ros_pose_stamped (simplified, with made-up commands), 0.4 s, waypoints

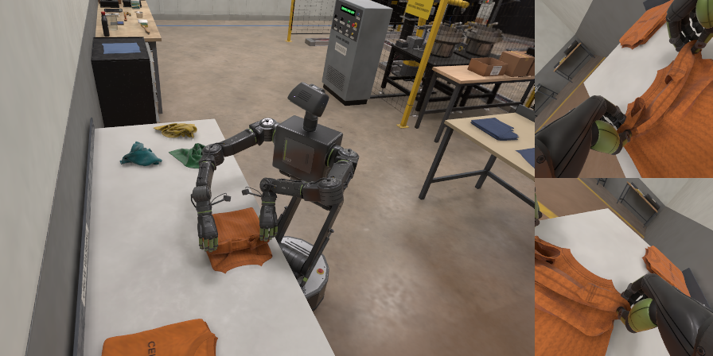R 639 -57 888, 3 5 -100, 58 82 6, 1, tips 17 44 121, 21 60 125, 4 59 124, -12 56 122, -28 58 109. L 455 70 888, 4 3 -100, -80 -60 -5, 3, tips 16 -42 122, 21 -60 125, 4 -60 125, -13 -55 121, -28 -57 109. Base. Camera 1418 669 2001, -69 -43 -58, -58 81 8
right_pose: {position: {x: 0.6392, y: -0.0568, z: 0.8885}, orientation: {x: 0.303, y: 0.953, z: 0.028, w: 0.009}}
right_gripper: {position: 0.0008}
right_thumb: {thumb_x: 0.0165, thumb_y: 0.0436, thumb_z: 0.1209}
right_index: {index_x: 0.0210, index_y: 0.0598, index_z: 0.1245}
right_middle: {middle_x: 0.0038, middle_y: 0.0590, middle_z: 0.1241}
right_ring: {ring_x: -0.0123, ring_y: 0.0560, ring_z: 0.1218}
right_little: {little_x: -0.0277, little_y: 0.0578, little_z: 0.1094}
left_pose: {position: {x: 0.4549, y: 0.0701, z: 0.8881}, orientation: {x: -0.894, y: 0.447, z: -0.012, w: 0.023}}
left_gripper: {position: 0.0031}
left_thumb: {thumb_x: 0.0164, thumb_y: -0.0419, thumb_z: 0.1219}
left_index: {index_x: 0.0205, index_y: -0.0596, index_z: 0.1253}
left_middle: {middle_x: 0.0041, middle_y: -0.0603, middle_z: 0.1246}
left_ring: {ring_x: -0.0129, ring_y: -0.0553, ring_z: 0.1213}
left_little: {little_x: -0.0277, little_y: -0.0567, little_z: 0.1093}
base: {forward: 0.0000, left: 0.0000, turn_left: 0.000}

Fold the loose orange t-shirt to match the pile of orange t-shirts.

right_pose: {position: {x: 0.6215, y: -0.0776, z: 0.8897}, orientation: {x: 0.302, y: 0.953, z: 0.027, w: 0.008}}
right_gripper: {position: 0.0000}
right_thumb: {thumb_x: 0.0172, thumb_y: 0.0525, thumb_z: 0.1170}
right_index: {index_x: 0.0206, index_y: 0.0510, index_z: 0.1216}
right_middle: {middle_x: 0.0039, middle_y: 0.0563, middle_z: 0.1231}
right_ring: {ring_x: -0.0123, ring_y: 0.0566, ring_z: 0.1218}
right_little: {little_x: -0.0276, little_y: 0.0578, little_z: 0.1094}
left_pose: {position: {x: 0.4369, y: 0.0500, z: 0.8878}, orientation: {x: -0.894, y: 0.447, z: -0.012, w: 0.024}}
left_gripper: {position: 0.0000}
left_thumb: {thumb_x: 0.0172, thumb_y: -0.0531, thumb_z: 0.1175}
left_index: {index_x: 0.0201, index_y: -0.0486, index_z: 0.1213}
left_middle: {middle_x: 0.0043, middle_y: -0.0559, middle_z: 0.1228}
left_ring: {ring_x: -0.0127, ring_y: -0.0560, ring_z: 0.1214}
base: {forward: 0.0163, left: 0.0202, turn_left: -0.002}
